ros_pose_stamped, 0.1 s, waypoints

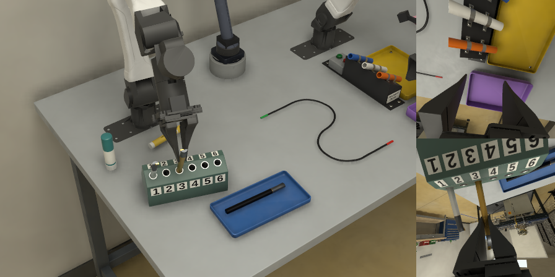R 347 -369 142, 64 -22 -74, 33 94 0, 11. L 397 292 102, -9 -6 -99, 0 100 -6, 75. Camera 1081 -802 959, -61 42 -67, 57 82 -1
right_pose: {position: {x: 0.3472, y: -0.3689, z: 0.1416}, orientation: {x: 0.156, y: 0.918, z: -0.060, w: 0.359}}
right_gripper: {position: 0.0110}
left_pose: {position: {x: 0.3975, y: 0.2917, z: 0.1019}, orientation: {x: -0.003, y: -0.999, z: 0.030, w: 0.043}}
left_gripper: {position: 0.0750}

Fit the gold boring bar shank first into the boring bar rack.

right_pose: {position: {x: 0.3406, y: -0.3671, z: 0.1272}, orientation: {x: 0.156, y: 0.921, z: -0.059, w: 0.353}}
right_gripper: {position: 0.0013}
left_pose: {position: {x: 0.3975, y: 0.2916, z: 0.1019}, orientation: {x: -0.004, y: -0.999, z: 0.030, w: 0.043}}
